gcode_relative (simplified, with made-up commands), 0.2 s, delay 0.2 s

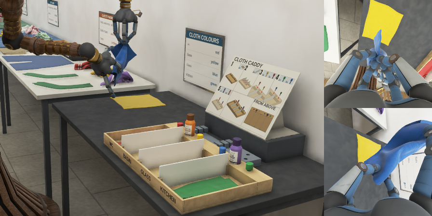R 610 -52 1023, 70 50 -52, 69 -66 29, 0, tips 0 -3 174, 140 0 161, 0 16 178, -140 0 161. L 706 26 1173, 0 0 -100, 88 -47 0, 0, tips 0 6 176, 23 0 180, 0 -11 177, -20 0 179. Base. Camera -261 -2190 1521, 46 84 -29, 88 -47 3

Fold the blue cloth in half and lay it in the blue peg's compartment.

T1 G91 G1 X-14.4 Y0.4 Z4.5 A-4.7 B2.6 C1.6 S0.0
T2 G91 G1 X-5.4 Y4.2 Z-5.5 A-0.1 B0.0 C0.5 S0.0
